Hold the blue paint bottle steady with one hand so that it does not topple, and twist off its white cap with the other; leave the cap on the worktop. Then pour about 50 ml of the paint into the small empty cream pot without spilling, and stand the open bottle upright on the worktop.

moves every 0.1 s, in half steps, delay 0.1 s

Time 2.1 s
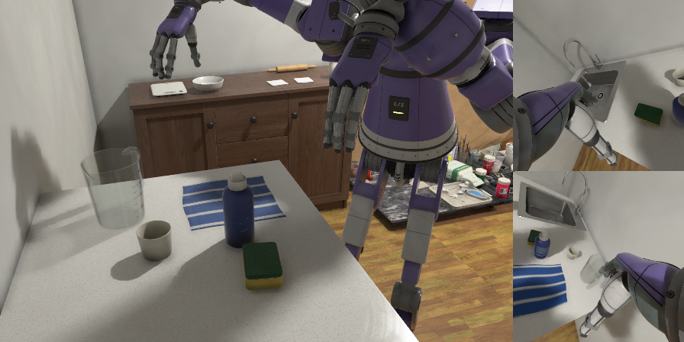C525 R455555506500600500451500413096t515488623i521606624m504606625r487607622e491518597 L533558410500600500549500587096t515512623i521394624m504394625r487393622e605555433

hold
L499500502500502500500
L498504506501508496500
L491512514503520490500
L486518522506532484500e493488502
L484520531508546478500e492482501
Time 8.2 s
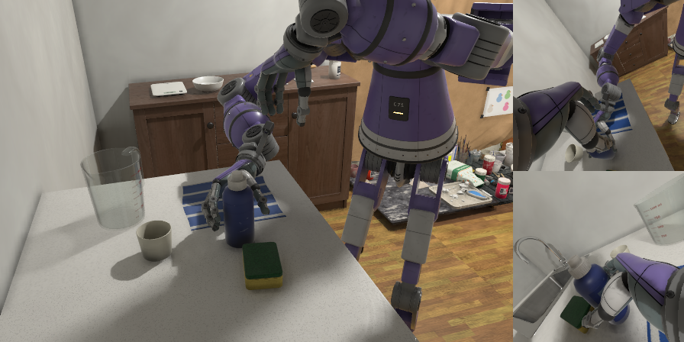C525 R489610433528538412405500469082t515498624i521595626m504596625r488596622e484590556 L513563444500600500552500414061t515491624i521416625m504414625r488415622e589534441

R508504481i500496500m500495500r500495500 L499502504500508500500t500489499i500507499
Rt500505500i500496500m500495500r500495500 L498498506500508500500t499505500i500499500
Rt500505500i500496500m500495500r500495500 L498500506500510500500
Rt500505500i500496500m500495500r500495500 L499500504500510500500e492490509
Rt500505500i500496500m500495500r500495500 L499500504500508500500e494486508
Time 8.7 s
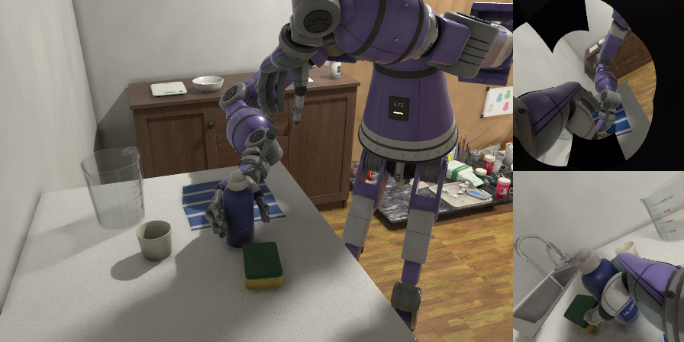C525 R491611428528538412405500469066t515507624i521588626m504588625r488588622e486592551 L512563446500600500543500410052t515486624i521419625m504418625r488418622e586534444

Rt500505500i500496500m500495500r500495500 L499498504500508500500e492490509
Rt500505500i500496500m500495500r500495500 L499498504500508500500e489492509
Rt500504500i500495500m500495500r500495500 L499500507500508500500e491492508
Rt500504500i500495500m500495500r500495500 L499500507500510500500e491492511
Rt500504500i500495500m500495500r500495500 L499500504500510500500e487494512
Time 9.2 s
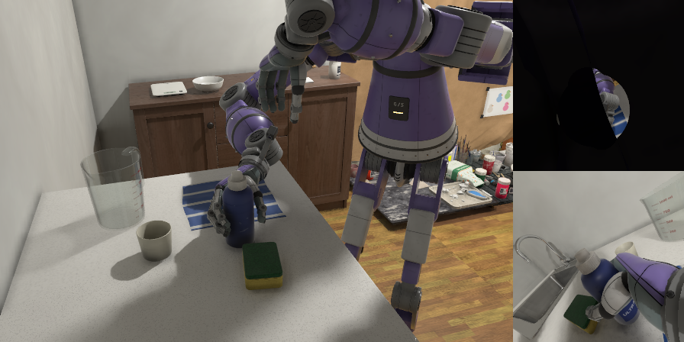C525 R491611428528538412405500470053t515513624i521582626m504580625r488580622e486592551 L512562447500600500536500407053t515487624i521419626m504418625r488418622e584531446

Rt500504500i500495500m500495500r500495500 L497500503500508500500
Rt500504500i500495500m500495500r499500500 L498498506498508499500
Rt500504500i500495500m500495500r500502500 L499500504498508499500
Rt500504500i500494500m500495500 L500500506500508500500
Rt500504500i500494500m500495500 L499500504500508500500
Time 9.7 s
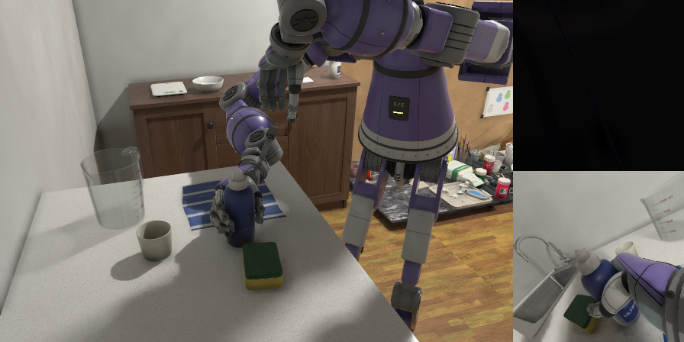C525 R491611428528538412405500469039t515519624i521574626m504573625r487578622e486592551 L512562448500600500528500404053t515487624i521419626m504418625r488418622e581530449

Rt500499500i500499500m500495500 L499500504500508500500
Rm500495500 L499500504500508500500
Rm500495500 L499500504500506500500
Rm500495500
Rm500495500
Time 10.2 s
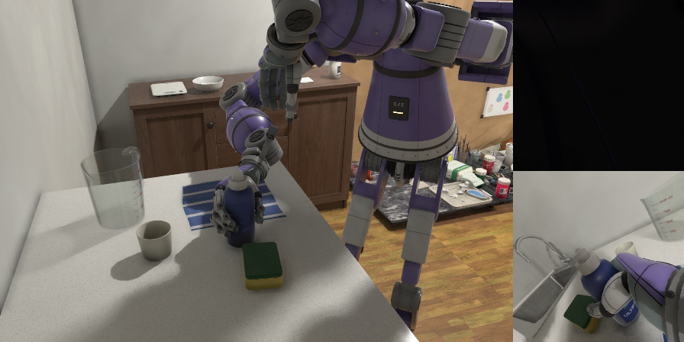C525 R491611428528538412405500469036t515518624i521572626m504565625r488578622e486592551 L511562449500600500522500402053t515487624i521419626m504418625r488418622e578530452

Rm500495500
Rm500497500
Rt501517497i500490498m500496498r500498500
Rt503531491i500483495m500493496r500496499
Rt504538486i499479493m500490494r500494499
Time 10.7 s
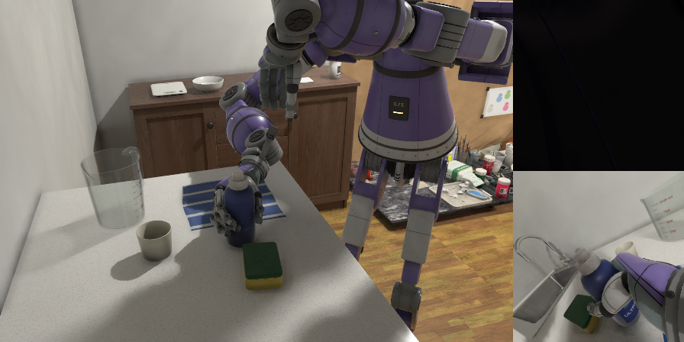C525 R491611428528538412405500469027t515523624i521568625m504561625r488578622e486592551 L511562449500600500522500402053t515487624i521419626m504418625r488418622e578530452

Rt503531489i499483495m500488494r500495499
R500496500m501486494r500495500
R503482503r500495500
R510466506500498500500
R536466522500494500500t503533487i500483495m500487494r500495499
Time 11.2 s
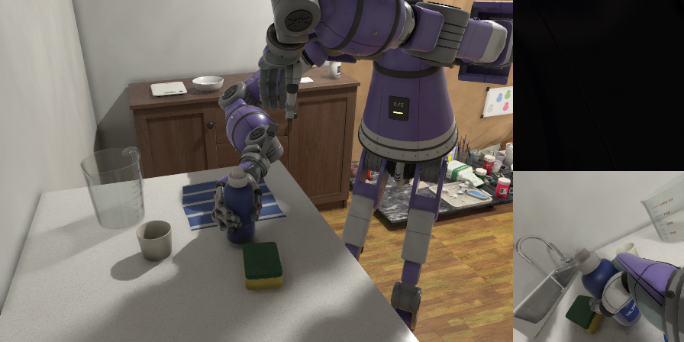C525 R492608429528538412405500469019t515528622i520564623m505559624r488573621e486592551 L511562449500600500522500402053t515487624i521419626m504418625r488418622e578530452

R566476540500490500500r500494499e494490529
R579488549500488500500e497496531
R579492546500488500500t504533487i500484496e501500530 L500502500
R563496537500490500500 L500516500
R545496527500492500500 L500532500
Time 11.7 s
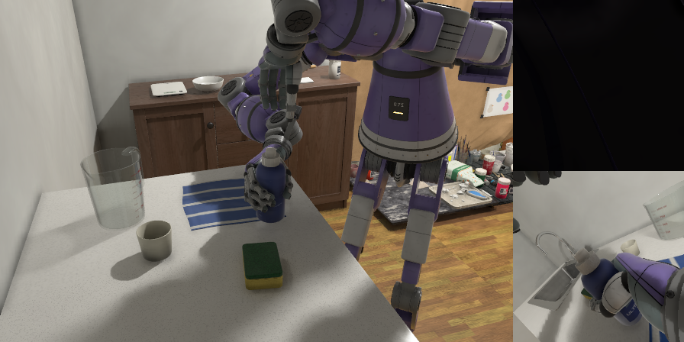C525 R509603440536537415408500461018t515528622i521563623m504559624r487572621e485590558 L511562449500600500522500403053t515487624i521419626m504418625r488418622e578530452

R524500515 L501542498
R507498504 L501536498
R503498500500498500500 L500522500
R500500500
hold
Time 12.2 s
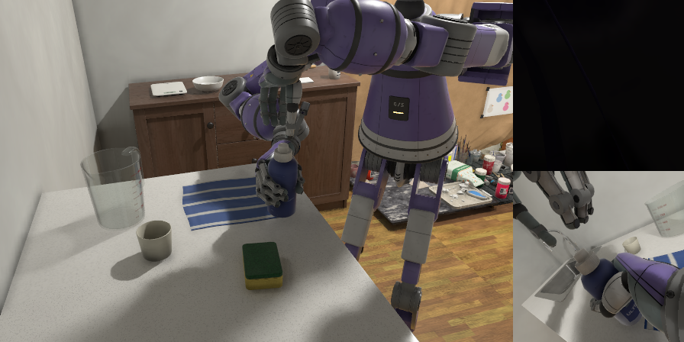C525 R514603443539538416409500458018t515528622i521563623m504559624r487572621e485591560 L512571449500600500522500402053t515487624i521419626m504418625r488418622e580535449

Ri499485496r501494498
L500504500
R501498498498500499500 L498522499
R501498498497500497500 L497540497
R501500498497500497500 L497548497
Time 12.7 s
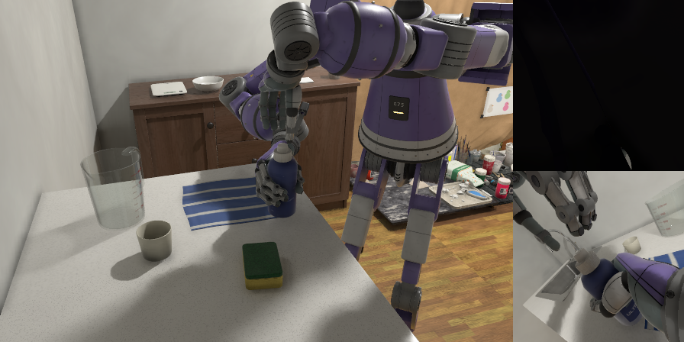C525 R514603443539537416409500458018t515528622i520564623m504559624r488572621e485591560 L511573449500600500522500402053t515487624i521419626m504418625r488418622e580536448

R501500498497502497500 L498548499e505520494
L500540500
L500528500
L500516500
hold
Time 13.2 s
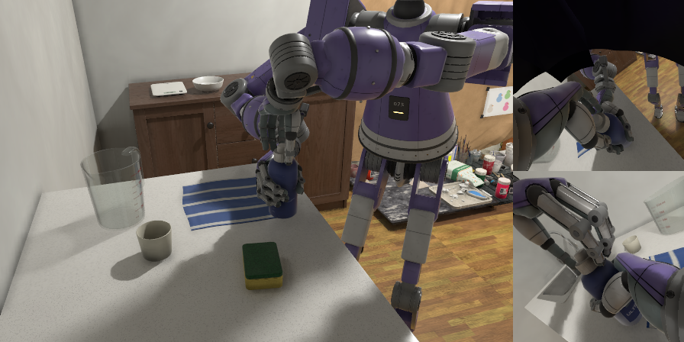C525 R514603442539534415409501459018t515528622i520564623m504559624r488572621e486592561 L511584449500600500522500403053t515487624i521419626m504418625r488418622e581542447

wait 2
Lt500495500i500505500m500505500r500505500
hold
Li500505500m500505500r500505500
Lt500496500i500505500m500505500r500505500
Lt500497500i500506500m500505500r500505500
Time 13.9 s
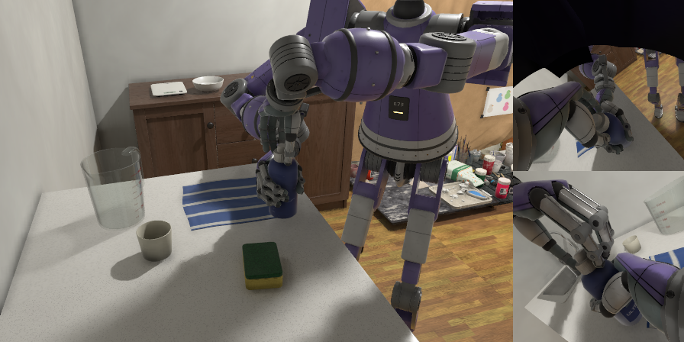C525 R514603442539534415409501459018t515528622i520564623m504559624r488572621e486592561 L511585449500600500522500403044t515483624i521423626m504423625r488423622e581542447

Lt500497500i500506500m500505500r500505500
Lt500497500i500506500m500505500r500505500
Lt500497500i500506500m500505500r500505500
Lt500496500i500501500m500505500r500505500
Lm500505500r500505500
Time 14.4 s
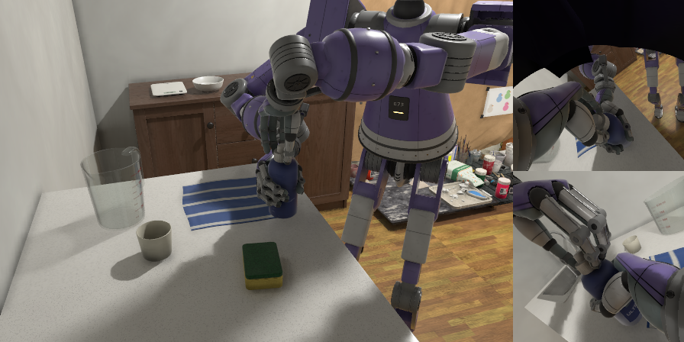C525 R514603442539534415409501459018t515528622i520564623m504559624r488571621e486592560 L511585449500600500522500402033t515479624i521431626m504430625r488430622e581542447

Lt500499500m500500499r500505500
Lt501486497i500512497m500505498r500505500
Lt503470490i499521494m500509496
Lt505459482i499527490m500514495
Lt504461483
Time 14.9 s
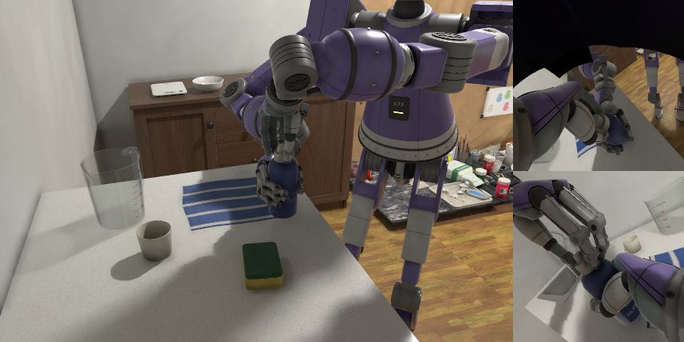C525 R514603442539534415409501459018t515528622i520564623m504559624r488571621e486592560 L511585449500600500522500402028t515475624i521432626m504432625r488438622e581542447

Rt505533488i500486497m500487494r500494498 Lt503468488i499523492m501513496r500501500
Lt502474491i499520494m501511497
Lm501511496
L500500500500492500500t502473490
L500500500500480500500
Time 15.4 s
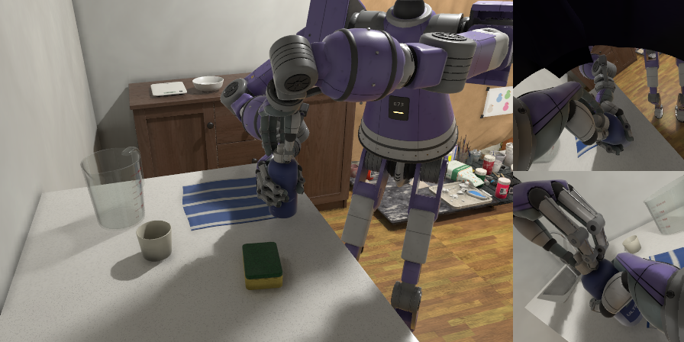C525 R514603442539534415409501459019t515527622i520565623m503558624r488571620e486592561 L511585449500600500523500403026t515474624i522433626m504432625r488439622e581542447

L500500500500468500500
L500500500500460500500
L500498500500454500500t505470489i498519493m501511496e554494464
L499498502500452500500t509466487i498521492m501513495
L497498500499448502500t512462484i497522491m501515494
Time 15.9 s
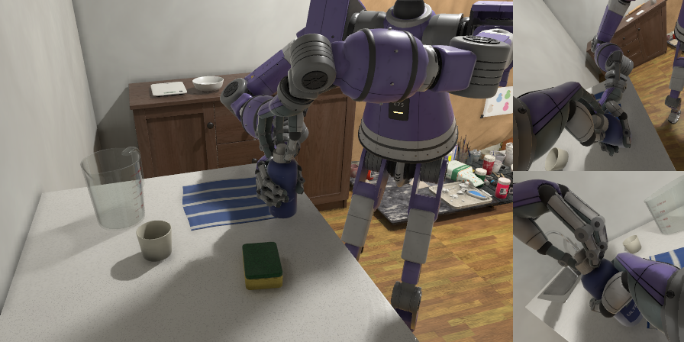C525 R514603442540534415409501458019t515528622i520565623m503558624r488571620e486592561 L511585449501600500554500416025t508474623i523435625m504432625r488439622e591542439

L498498499499444502500t515461483i497522491m500516494
L497498497499434502500t518461483e552466478
L495498496499418502500t522461482i498520492
L495498496499410502500t525460482m499517493e539424497
L497498497500414500500
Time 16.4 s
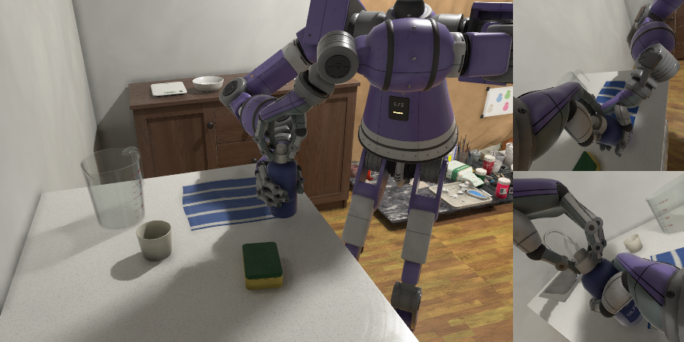C525 R514603442541534415410502457019t516527622i520565623m503558624r488570620e486591561 L511585450500600500593500463023t503473622i523438624m505432625r488439622e605536433

L498498499500416500500t519460482i497523491m500516494e499406526
L499500502500420500500t509461482i497527489m501514494e487426531
L497500503500422500500t504462483m502512495e478464523
L496502502500418500500
L496500499499408502500
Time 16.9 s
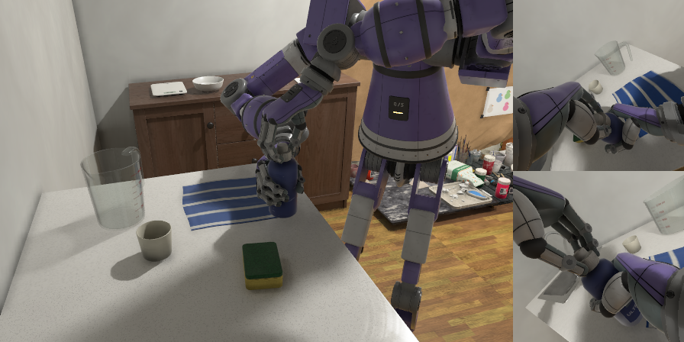C525 R514603442539534414409501459019t515527622i520564623m503558624r488570620e486592561 L510584449500600501593499538025t522473623i521432626m503435625r488439622e605517438

L496500502497406500500t501462483
Rt504533488i500484496 L496498502497406500500
L496498499498406499500t500462483e429530534
Re498498496 L496498499498406499500e429570522
L498500499498412499500t500462483e434582520
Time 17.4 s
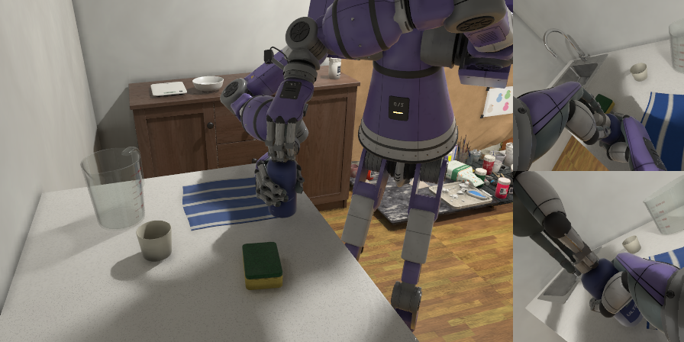C525 R514603442539534414409501459019t516527622i521565623m503558624r488570620e486592561 L510584449500600501539499592025t521473623i521432626m504434625r488439622e589516448

L498500499498426499500e445568525
L500502500498452499500
L500500500497480497500
Rt502532488 Lm501515494
hold
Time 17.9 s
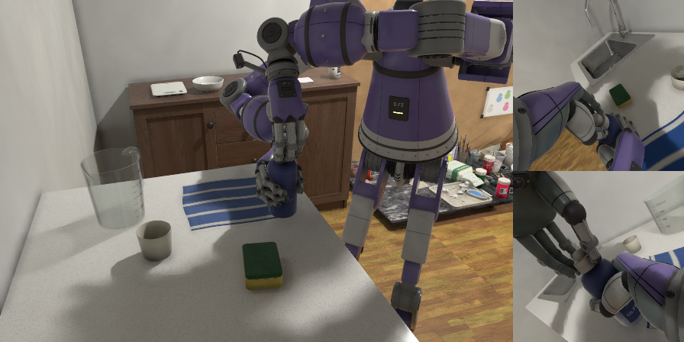C525 R514603442539534415409501458019t516527622i521564623m503558624r488570620e486592560 L510584449500600500485500599025t515473623i522432626m504432626r488439622e578529452

Lt505466487i498525491m501514495
Lt502484496i499512497m501507498
Lt500500499i501500500m500499500
Lt501500500i501499500r500499500
L500500500500500500500t501501500i500498500m500498500r500498500
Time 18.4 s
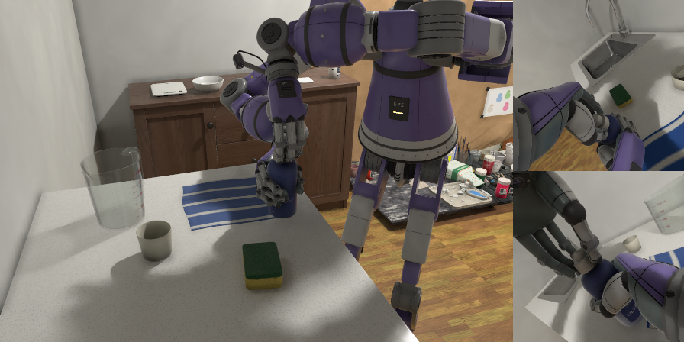C525 R514603442539534415409501459019t515527622i521564623m503558624r488570620e486592560 L510584449500600500485500599029t515475623i522432626m504431626r488439622e578529452

Lt501501500i500498500m500498500r500497500
Lt501502500i500496500m500496500r500495500
Lt500509500i500492499m500491499r500489500
Lr500488500
Lt500506501i499495500m501496500r500489500
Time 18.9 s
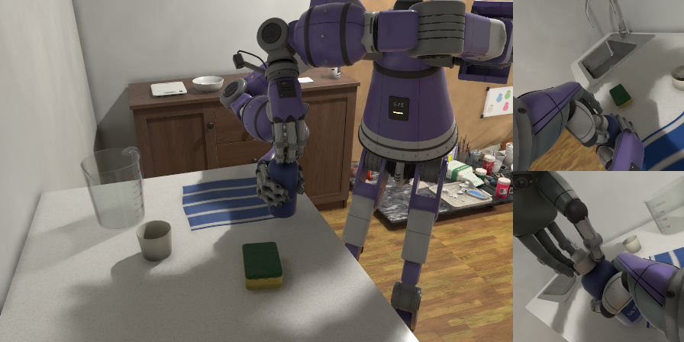C525 R514603442539534415409501459019t514527622i521564623m503558624r488570620e486592560 L510584448500600500485500599041t515481624i522425626m503424625r488430622e578529452

Li499498500
Rt505533489i499486497m502487494
Lt500499500
L500500500500520500500
L502500501500550500500e534512463
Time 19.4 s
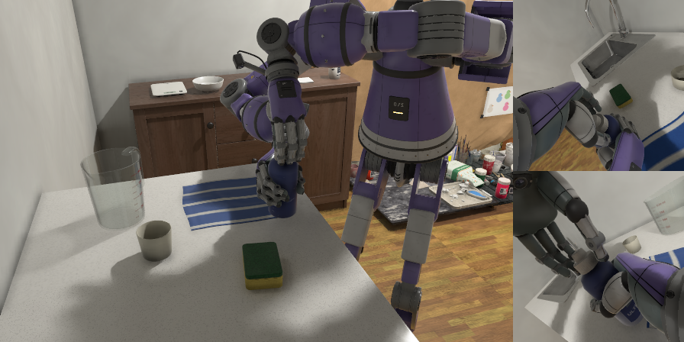C525 R514603442539534415409501459019t514527622i520565624m505557624r488570620e486592560 L510584449500600500487500599047t515484625i521422625m504422626r488422622e578529452

Ri500484495m500489494r500495498 L503500500500576500500
L503502500500592500500
L502500501500598500500
Rt505533488i499487497 L500500503502600501500
L502500501503600500500e572518458
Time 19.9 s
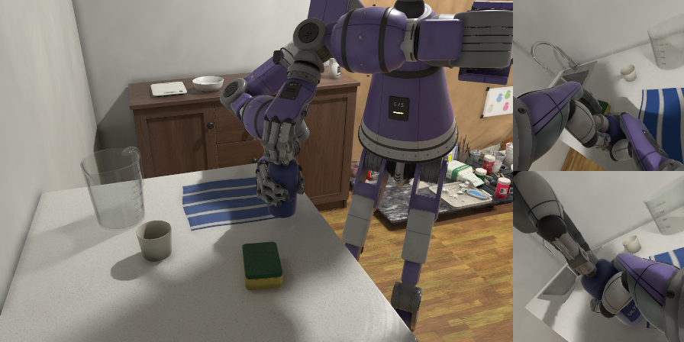C525 R514603442539534415409501459018t514527622i521563623m504557623r488570620e486592560 L510584449500600499562500579047t515484624i521422625m504422626r488422622e593531440

L503500500503602500500
L502500501502598501500
L501500498502596501500
L501500498502592501500
L501500498502588501500
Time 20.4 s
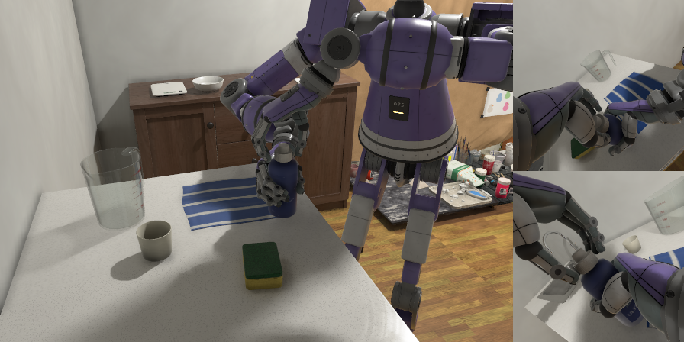C525 R514603442539534415409501459018t514527622i520564623m504557623r487570620e486592560 L511584449501600499600499498047t515484624i521422625m504422626r488422622e607539432

L501500498502592501500
L501500498501596498500
L500500500500598500500
L500500500500588500500e427498540
L500500500500568500500
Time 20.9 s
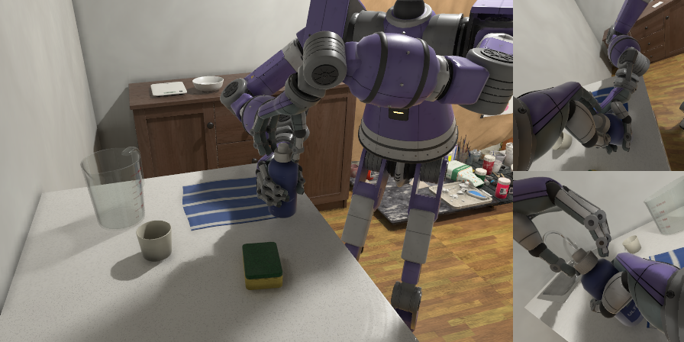C525 R514603442539534415409501459018t514527622i520564623m504557623r487570620e486592560 L511584449500600500568500427047t515484624i521422625m504422626r488422622e597548436

L500500500500536500500
L502500501498510499500
hold
hold
Rt506533489 Lt500496500i500504500m500505500r500504500
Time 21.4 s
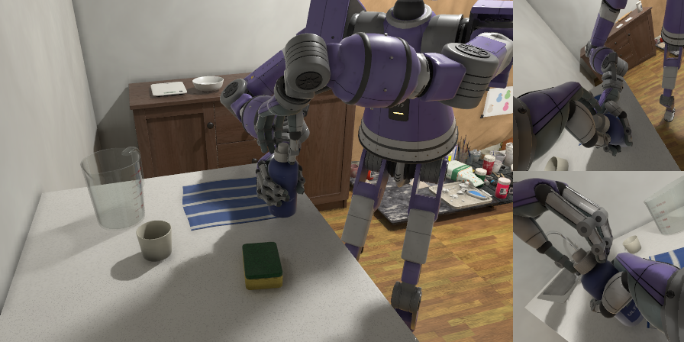C525 R514603442539534415409501459018t514527622i520564623m504557623r487570620e486592560 L511584449500600501542501409047t515484624i521422625m504422626r488422622e588547441

Lt500495500i500505500m500506500r500505500
Lt500495500i500505500m500506500r500505500
Lt500496500i500505500m500506500r500505500
Lt500496500i500505500m500506500r500505500
Lt500496500i500505500m500506500r500505500
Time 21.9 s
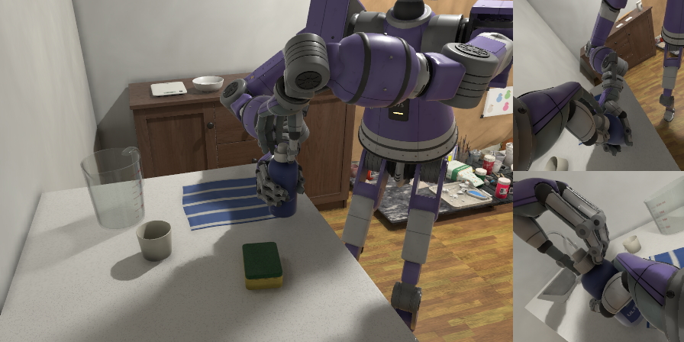C525 R514603442539534415409501459019t515527622i520564623m504557623r487570620e486592560 L511584449500600500542500409034t515479624i521429625m504430626r488428622e588547441

Lt500501500i500505500m500506500r500505500
Li500505500m500501499r500505500
Lt500496499i500501500m500502499r500506500
Lt501477494i500509497m500506497
Lt503462487i499517494m500511496
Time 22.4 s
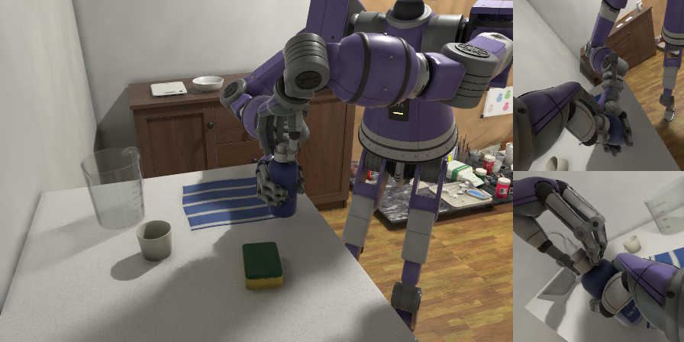C525 R514603442539534415409501459019t515527622i520564623m504557623r487570619e486592560 L511584449500600500542500409031t515479624i521433626m504433626r488437622e588547441

Lt505457482i499522492m500514495
L500500500500494500500t503467488i499518494m500512496
L498500499500474500500t502472490i500516495
L497500500500452500500
L500500500500428500500e566496462
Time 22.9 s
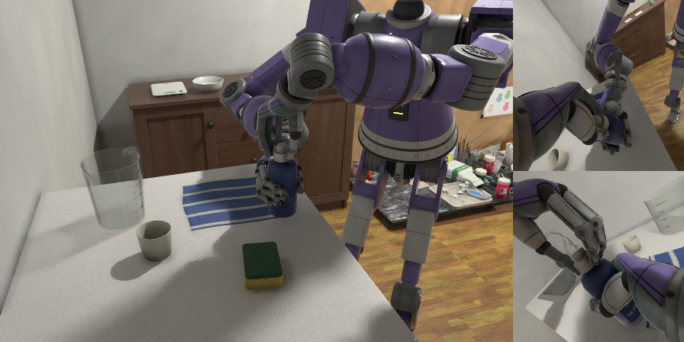C525 R514603442539534415409501459019t516527622i520564623m504557623r487570619e486592561 L511584449500600500554500416026t516475624i522433625m503433626r488438622e590547440

L500498500499412502500t502471489
L499498502499408502500t503467487i498519493m501514494
L499500502502408501500t503462484i498522492m501515494
Rt503533488i500485496 L497498503502408501500t504461482i498523491m501516493
L497500500502408501500e505448504
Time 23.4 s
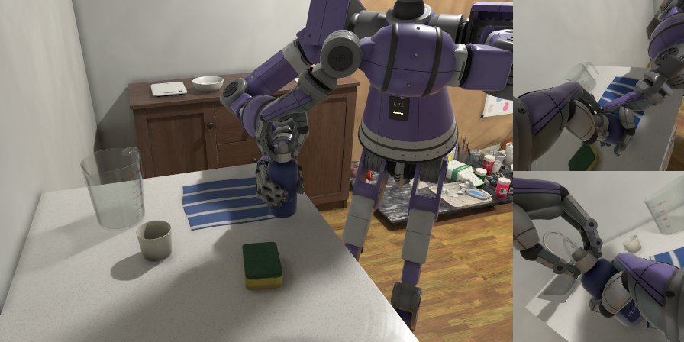C525 R514603442539534415409501458019t516527622i520564623m504557623r487570619e486592560 L511584449500600499598499482026t515474624i521434625m503433626r488438622e606542432

R500498500500500500500 L497500500502406501500t504461483
L497498500500404500500
L496500499500404500500
L497500497500404500500e440478534
L497498497499402502500
